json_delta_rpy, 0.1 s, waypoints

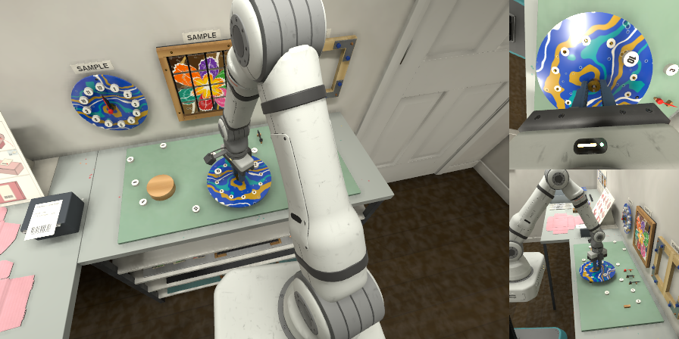R 487 136 61, 0 -1 -100, 85 52 -1, 22. Base. Head -7 53. Camera -3 141 748, 59 -7 -80, -12 -99 0

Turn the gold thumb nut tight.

{"arm": {"position": {"x": 0.2, "y": 1.1, "z": 0.9}, "rotation": {"roll": 0.0, "pitch": -0.3, "yaw": -31.1}, "grip": 0.00}, "base": {"forward": -0.3, "left": 0.0, "turn_left": 0.0}, "head": {"pan": 0.1, "tilt": 0.0}}
